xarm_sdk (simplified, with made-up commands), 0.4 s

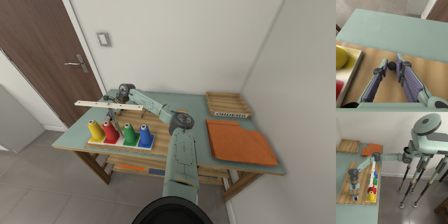R 750 435 818, -11 63 -77, 98 18 0, 21. Base. Camera 241 7 1311, 76 7 -64, 9 -100 0
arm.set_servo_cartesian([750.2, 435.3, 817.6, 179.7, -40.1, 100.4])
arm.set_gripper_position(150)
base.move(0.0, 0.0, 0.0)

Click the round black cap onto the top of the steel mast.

arm.set_servo_cartesian([749.8, 434.8, 844.6, 179.6, -40.0, 100.4])
arm.set_gripper_position(90)
base.move(-0.1, 0.0, 0.0)
